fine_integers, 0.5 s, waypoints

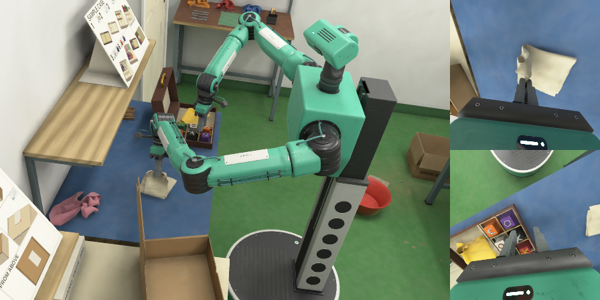R 483 -235 912, 0 5 -100, 25 97 5, 37. L 623 62 861, 0 37 -93, -18 -91 -37, 3. Base. Camera 417 1350 2007, -3 -79 -61, -99 -6 13
48302,-23476,91188,-3973,-31085,-849,3676,62302,6196,86085,-27487,2515,444,288,0,0,0

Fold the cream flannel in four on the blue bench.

48300,-23442,91196,-3970,-31086,-842,3676,61874,2834,83351,-26393,2420,598,435,-2,5,1
